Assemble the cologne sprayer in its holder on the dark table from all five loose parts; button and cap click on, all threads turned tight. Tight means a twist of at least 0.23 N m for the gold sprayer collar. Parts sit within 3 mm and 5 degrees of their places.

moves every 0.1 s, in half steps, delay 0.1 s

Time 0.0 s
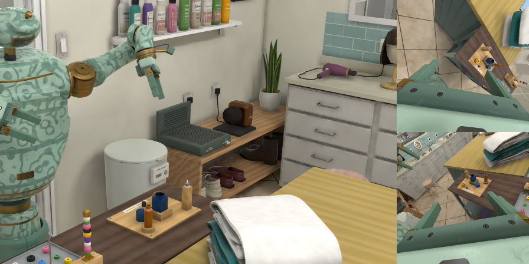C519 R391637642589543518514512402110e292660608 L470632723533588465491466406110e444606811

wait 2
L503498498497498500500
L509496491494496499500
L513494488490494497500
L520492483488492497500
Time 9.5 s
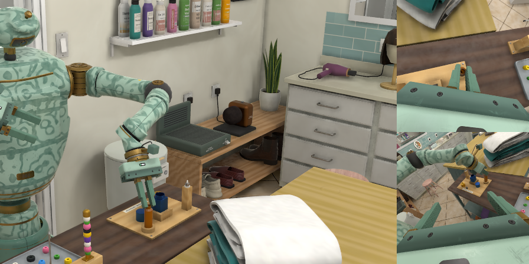C519 R390637642589543518514512402110e292660608 L470681619527581448412499452013e470628717

L500466503
L501442509
L505430521
L513432542
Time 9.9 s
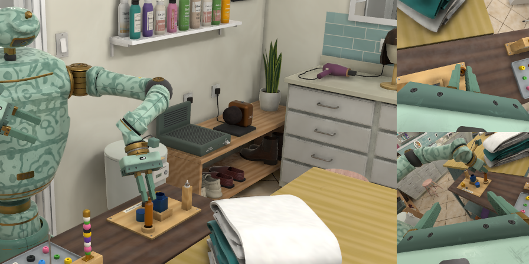C519 R391637641589543518514512402110e292660608 L471675619527581448412499452013e471624718

L517444561
L520458572
L521470574
L519484563
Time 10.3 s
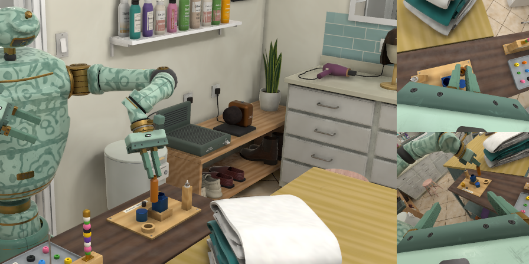C519 R391637641589543518514512402110e292660608 L474662631527581448412499452013e475618731

L512496548
L506506525
L501512509
hold
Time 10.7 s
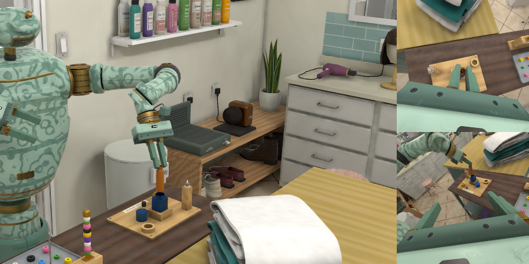C519 R391637642589543518514512402110e292660608 L477660641527581448412499452013e477618741

L500502500
hold
hold
L500504500500498500500
L500508500
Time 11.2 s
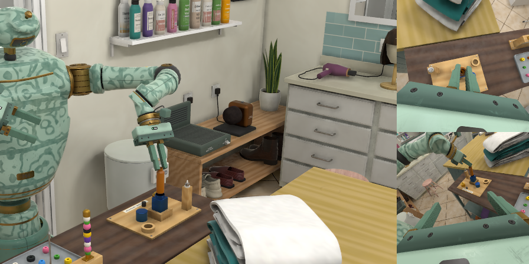C519 R391637641589543518514512402110e292660608 L477662642527581448412499452013e477618741

L498514501
L498516501
L500510503
hold
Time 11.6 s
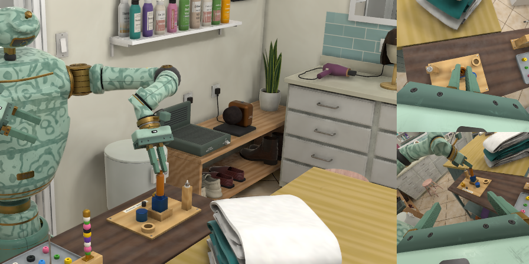C519 R391637641589543518514512402110e292660608 L477665642528581448413499451013e477620741

hold
L500498500
L500502500
L500512500
L498526501
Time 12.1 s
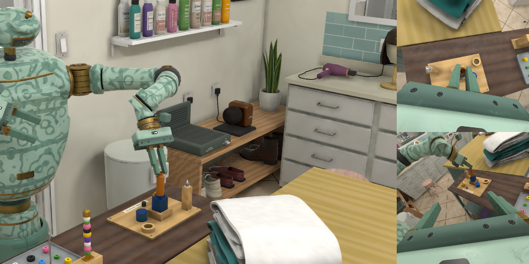C519 R391637641589543518514512402110e292660608 L477666642528581448413499451013e477620741

L498540501e501512502
L498550501e500516497
L500546500
L500538503
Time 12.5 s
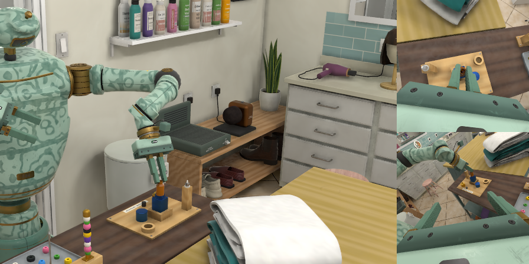C519 R391637641589543518514512402110e292660608 L477672642528581448413499451013e477623740

L500524503
L498514501500500500514
L500506500
hold
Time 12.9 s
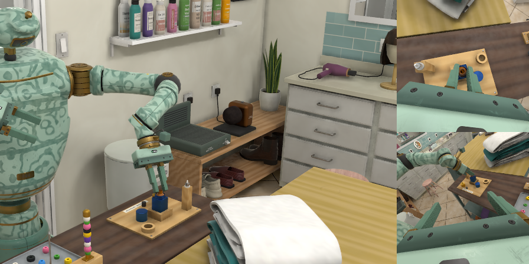C519 R391637641589543518514512402110e292660608 L477680642528581448413499451027e477626740

hold
hold
hold
L504484505500498500500
L513468511500492500500
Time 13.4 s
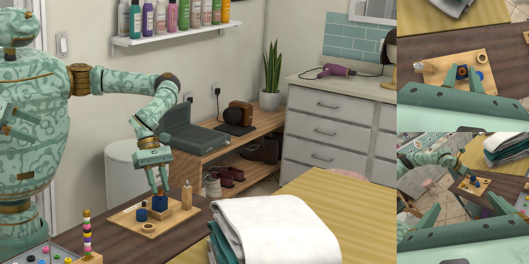C519 R391637641589543518514512402110e292660608 L477680642528581449413499451027e477626740

L535464524501484502500
L557466538501476502500
L570466546501474502500
L570470546501474502500
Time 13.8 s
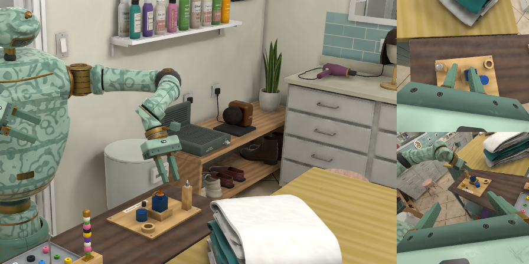C519 R391637641589543518514512402110e292660608 L487673648534582453420498440027e477623744

L556484536503476500500
L535500524502482499500
L517512513500490500500
L505514504500496500500
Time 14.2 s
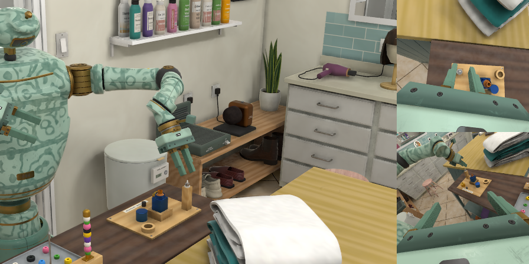C519 R390637641589543518514512402110e292660608 L497671654540582460430499428027e477622749

L500510500
hold
L498502501
hold
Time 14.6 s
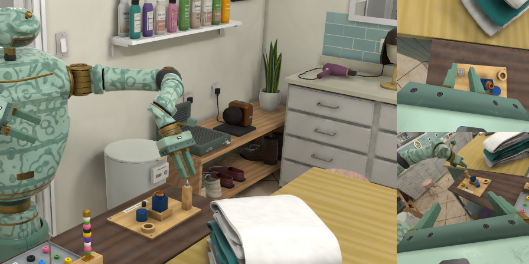C519 R391637641589543518514512402110e292660608 L498673655540582460431499427027e477623749

hold
hold
L498510501
L498524501e500502500
L500528500
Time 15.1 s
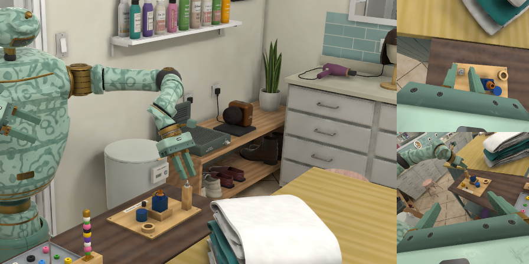C519 R390637641589543518514512402110e292660608 L497675655540582460431499428027e477623749

L500524500
L498516501
L498504501
hold
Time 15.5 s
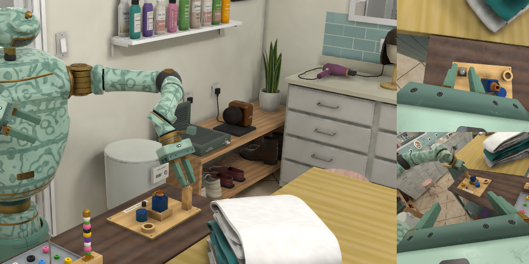C519 R391637641589543518514512402110e292660608 L497679655540582460431499427027e477625748

L498498501500500500482
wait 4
L500500500500500500497
hold
hold
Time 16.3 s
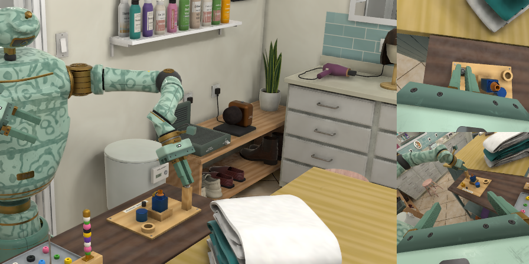C519 R391637641589543518514512402110e292660608 L497679655540582460431499427011e477625748

L498482501
L498462501
L500440500
L500428500
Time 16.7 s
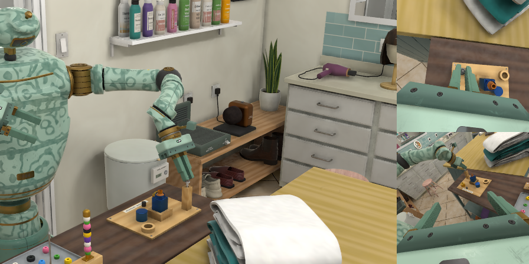C519 R391637641589543518514512402110e292660608 L497675655540582460431499428011e477623749

L498422501
L493424497
L470440480500502500500
L444462464
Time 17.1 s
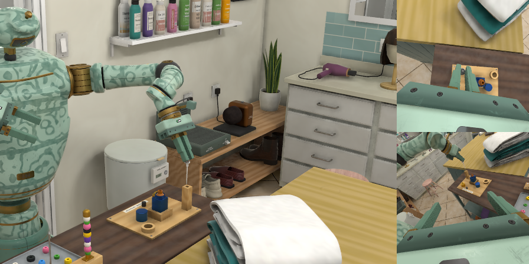C519 R391637642589543518514512402110e292660608 L496658654540582460431499428011e477617749

L430482454500502500500
L427494454e491482447
L440508465500502500500
L458516476
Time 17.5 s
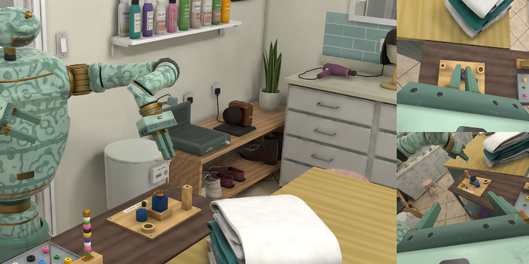C519 R391637641589543518514512402110e292660608 L481655644540582459430499429011e476613739

L479518488
L494514495
hold
L500502503
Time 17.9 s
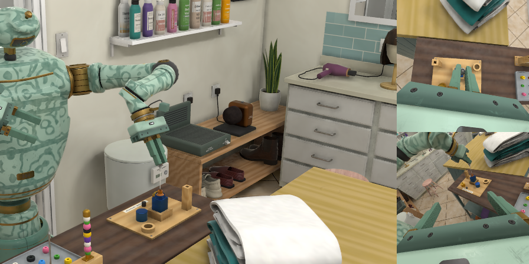C519 R391637641589543518514512402110e292660608 L477658642539582459429499429011e475614734

hold
hold
L500508500
L500522500
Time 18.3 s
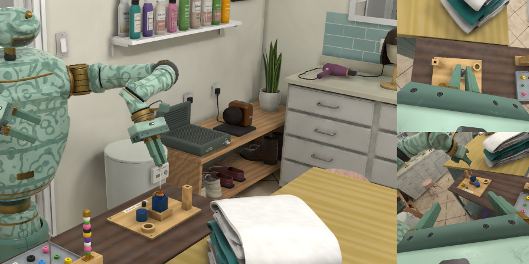C519 R391637641589543518514512402110e292660608 L477658642539582459429499429011e475614734

L500538500
L498552501
L498552501
L498546501
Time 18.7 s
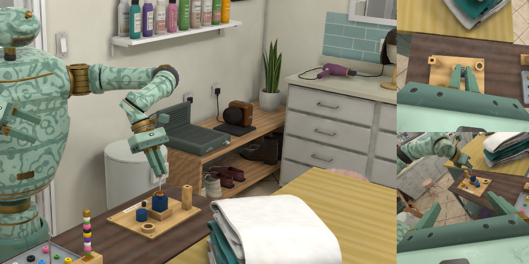C519 R391637641589543518514512402110e292660608 L477668642539583459429499429011e475618734

L498534501
L498526501
L500522500
L501520502
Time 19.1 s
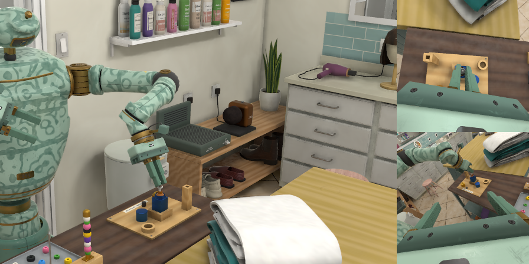C519 R391637641589543518514512402110e292660608 L477675642539582459429499429011e476622734

L500512503
hold
hold
hold
L500500500500500500514
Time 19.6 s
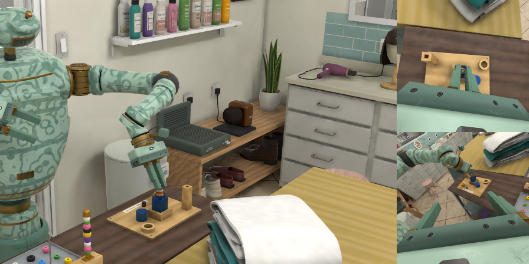C519 R390637641589543518514512402110e292660608 L478677642539582459429499429011e476624734

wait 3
L498498501
hold
hold
L498484504501496504500
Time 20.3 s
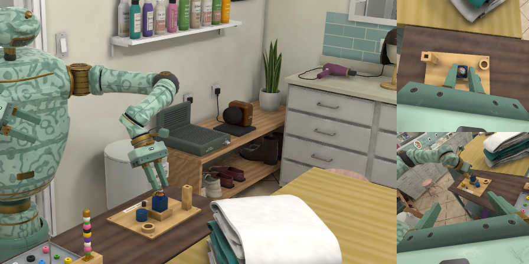C519 R391637641589543518514512402110e292660608 L477677642539582459429499429025e476624734

L498472511501492509504
L497476527501482519500
L493488542503472528504
L493496552506466533500
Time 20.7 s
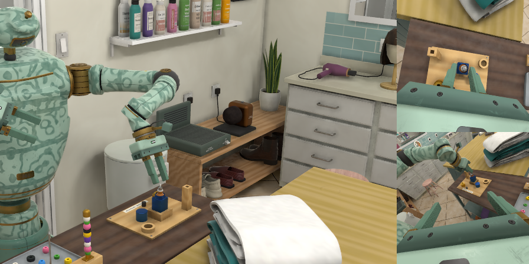C519 R390637641589543518514512402110e292660608 L477673646534587464437492422033e476622735

L492500557507464534504
L494508556508462531500
L493516552511460529504
L493526542513460528500e501502504
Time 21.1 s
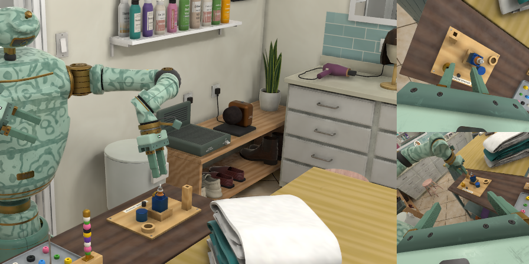C519 R391637641589543518514512402110e292660608 L476674657522594475460485409037e477622742

L493534532514460527504
L494540526516460525500
L494542519516462523500
L494538512515466517500
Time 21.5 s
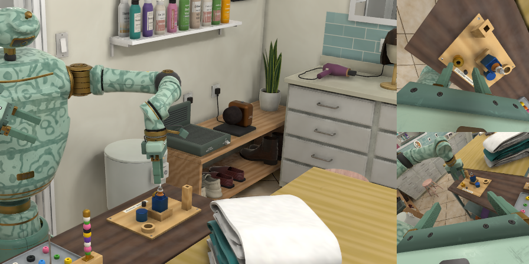C519 R391637641589543518514512402110e292660608 L474682665506599492496492400045e477624742

L495534506513474511500
L498526504507486507500
L500516503502496503503
L498510501500500500500
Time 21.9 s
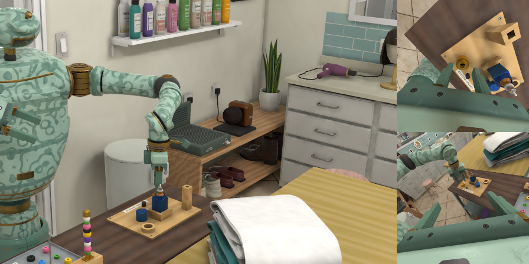C519 R391637641589543518514512402110e292660608 L473689666499600500513500401045e477627738

L500506500
hold
hold
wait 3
L498514501
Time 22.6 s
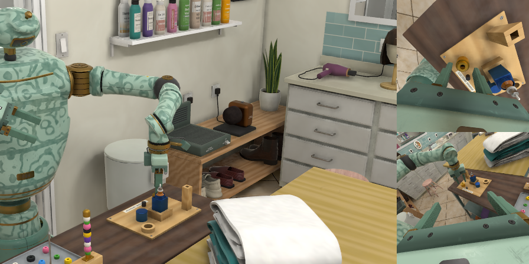C519 R391637641589543518514512402110e292660608 L473690666499600500513500401048e476628738

L498528501
L498534501
L498532501
L500520503
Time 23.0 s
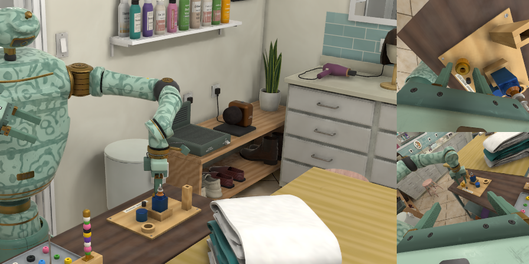C519 R391637641589543518514512402110e292660608 L473695666499600500513500401048e476631738

hold
L500498500
L500498500500500500481
hold
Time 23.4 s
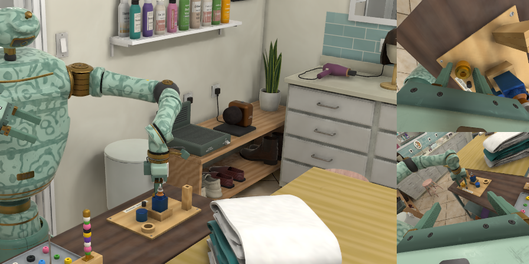C519 R391637641589543518514512402110e292660608 L473698666499600500513500401048e476632738

hold
hold
L498498501500500500493
L498498501500500500504
hold
hold
L500500500
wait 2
L500484500499490498500
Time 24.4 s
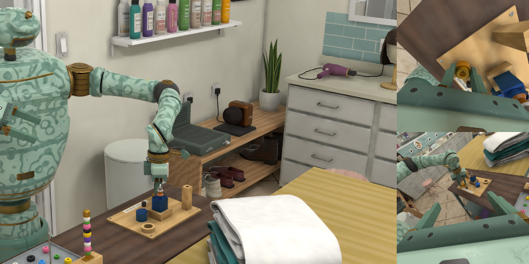C519 R391637641589543518514512402110e292660608 L473698666498600500513500401034e476632738

L500466500500476500500
L499448498500452500500
L499440496500430500500
L501438487500420500500
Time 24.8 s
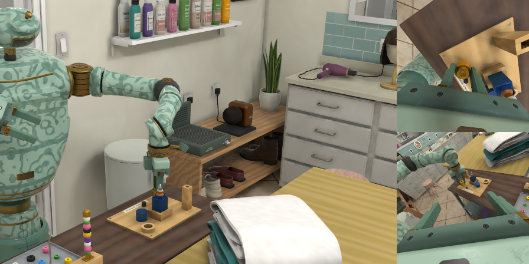C519 R391637641589543518514512402110e292660608 L473691666499600499532500405034e476630738

L502442479503416500500
L503446470503414500500
L503450460500414500500
L505456449499414498500
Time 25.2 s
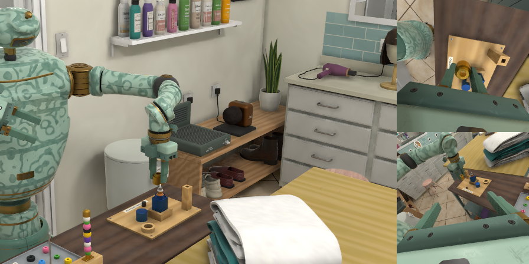C519 R391637641589543518514512402110e292660608 L474679661499600500582501443034e476626734

L506462444499414498500
L506470446500416500500
L506480454500418500500
L505490462499432498500
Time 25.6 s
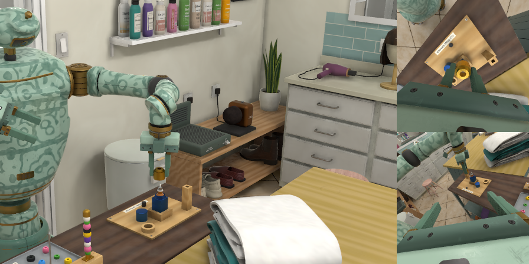C519 R391637641589543518514512402110e292660608 L475670650498600500600502504034e472624722

L502498469499452498500
L501504482500474500500
L501510494
hold
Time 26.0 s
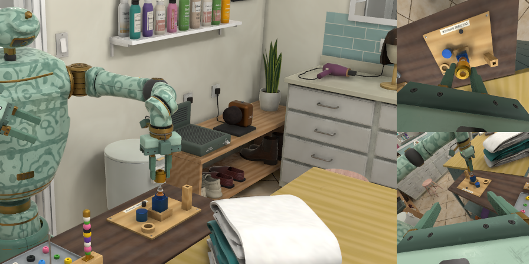C519 R391637641589543518514512402110e292660608 L476670643498600500591501541034e469625714

hold
hold
hold
L500506500500498500500
L501514502499494498500
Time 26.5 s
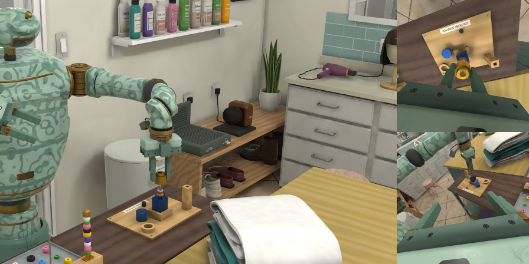C519 R391637641589543518514512402110e292660608 L476671643498600500591501542034e469625714

L498526501499488498500
L498532501500484500500
L500530500500486500500
L498526501500492500500
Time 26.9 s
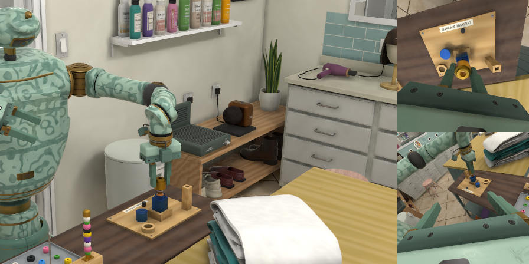C519 R391637641589543518514512402110e292660608 L476676643499600500587501549034e469629715

L498520501500496500500
L500516503
L500510500
hold
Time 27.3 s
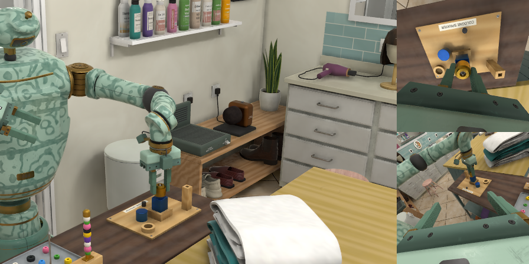C519 R391637641589543518514512402110e292660608 L476681643499600500585501553034e469632715

hold
hold
L500502503500546500500
L500502503500590500500
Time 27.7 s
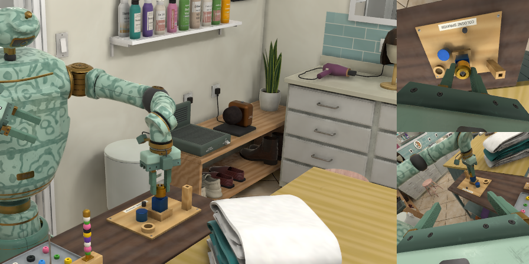C519 R390637642589543518514512402110e292660608 L476681643499600500587501549034e469632715

L501502502500606500500
L500502500500608500500
L500502500500610500500
L500502500500610500500
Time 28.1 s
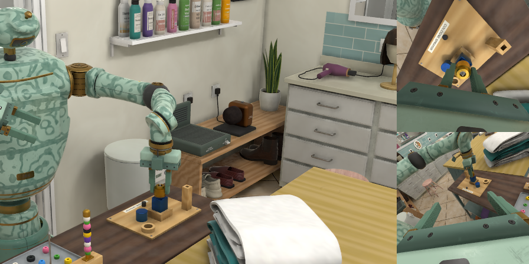C519 R390637641589543518514512402110e292660608 L476681643499600500598501482034e469629715

L501502502500608500500
L501502502500608500500
L500502500500610500500
L500502500500608500500
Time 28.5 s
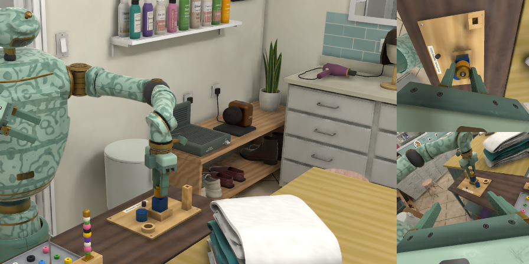C519 R390637641589543518514512402110e292660608 L476681643499600500545500411034e469626715

L500502500500608500500
L500502500500608500500
L500502500500608500500
L500502500500610500500
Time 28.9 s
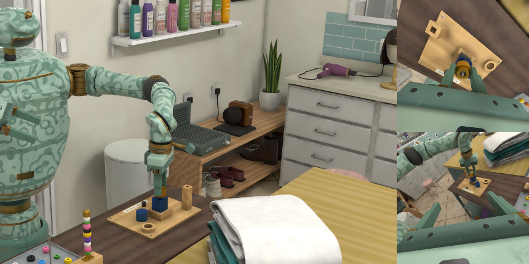C519 R390637642589543518514512402110e292660608 L476681643499600500467499406034e469623715

L500502500500608500500
L500500500500608500500
L500500500500608500500
L500502500500608500500
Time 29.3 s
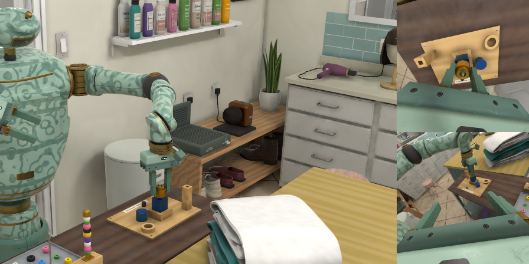C519 R390637642589543518514512402110e292660608 L476681643499600500413499451034e469620714

L498502501500608500500
L498502501500608500500
L498500501500608500500
L498500501500608500500
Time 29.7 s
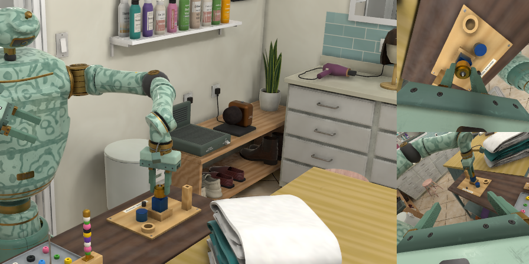C519 R391637641589543518514512402110e292660608 L476681643499600500408499540034e468618714

L498500501500608500500
L498500501500608500500
L498502501500606500500
L498502501500606500500
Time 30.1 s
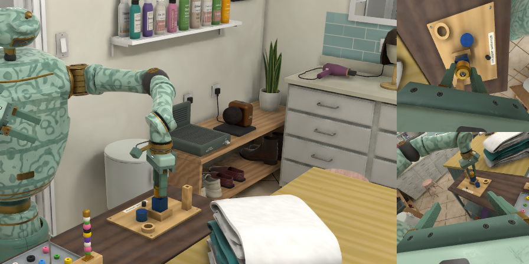C519 R391637641589543518514512402110e292660608 L476681643499600500466500594034e468617714

L498500501500608500500
L498500501500608500500
L498502501500608500500
L498502501500600500511
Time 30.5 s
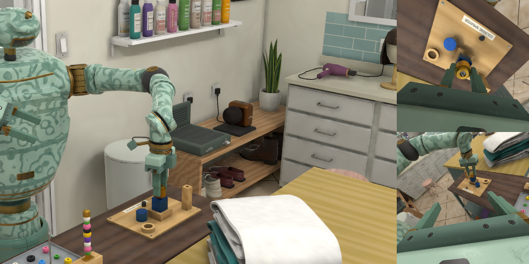C519 R391637641589543518514512402110e292660608 L476682643499600499545501589034e468615714

L498502501501562502500
L500500500501522502500
L500498500
hold
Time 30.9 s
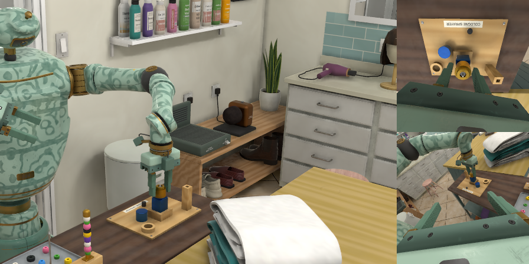C519 R391637641589543518514512402110e292660608 L476682643498600500575501566045e468615714

hold
hold
L501498502500454500500
L501498502500410500500
L500498500502396499500
